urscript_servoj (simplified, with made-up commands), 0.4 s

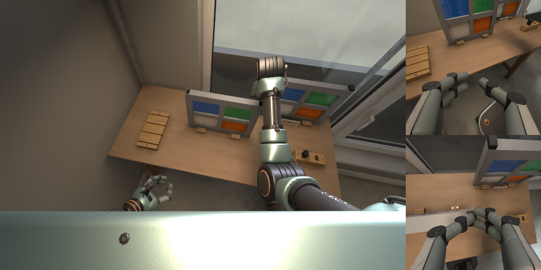R joints 26 -7 88 -21 -95 101, 605 -245 1103, 31 -24 -92, -26 -95 16, 0, tips 0 -6 143, 12 9 146, -12 8 142. L joints -47 3 118 51 -35 19, 292 144 976, 64 -45 -62, -62 -78 -7, 18, tips 0 18 145, 12 -17 146, -12 -17 146. Torso joints 941. Base. Head 0 61. Camera 108 4 1685, 49 0 -87, 0 -100 0
right: servoj([0.4534, -0.1234, 1.5273, -0.3586, -1.6575, 1.7541])
right: rq_move(255)
right: set_thumb([0.000, -0.006, 0.143])
right: set_index([0.012, 0.009, 0.146])
right: set_middle([-0.012, 0.008, 0.142])
left: servoj([-0.8172, 0.0518, 2.0614, 0.8951, -0.6139, 0.3378])
left: rq_move(219)
left: set_thumb([0.000, 0.018, 0.145])
left: set_index([0.012, -0.017, 0.146])
left: set_middle([-0.012, -0.017, 0.146])
set_torso([0.941])
set_base([0.000, 0.000, 0.0000])
set_head([-0.0009, 1.0632])

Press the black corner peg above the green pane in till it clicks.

right: servoj([0.4468, -0.1137, 1.4770, -0.3441, -1.6213, 1.7697])
right: set_thumb([0.000, 0.003, 0.139])
right: set_index([0.012, 0.000, 0.142])
right: set_middle([-0.012, 0.002, 0.143])
left: servoj([-0.8096, 0.0483, 2.0658, 0.8765, -0.6252, 0.3563])
set_torso([0.939])
set_base([0.000, 0.000, -0.0002])
